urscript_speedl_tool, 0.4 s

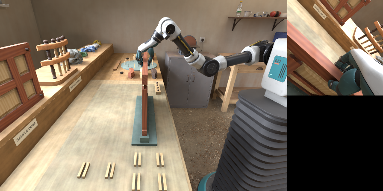R 10 241 879, 0 99 11, -100 1 -8, 18, tips 14 30 124, 19 63 125, 3 63 125, -13 61 122, -27 60 109. Base. Camera 598, 0 44 90, 100 -1 0

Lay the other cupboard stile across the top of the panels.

speedl(in_tool([0.002, -0.001, 0.025, 0.00, 0.03, 0.01]), a=5)
rq_move(248)
set_thumb([0.000, 0.000, 0.000])
set_index([0.000, 0.000, 0.000])
set_middle([0.000, 0.000, 0.000])
set_ring([0.000, 0.000, 0.000])
set_little([0.000, 0.000, 0.000])
set_base([0.000, 0.000, 0.000])
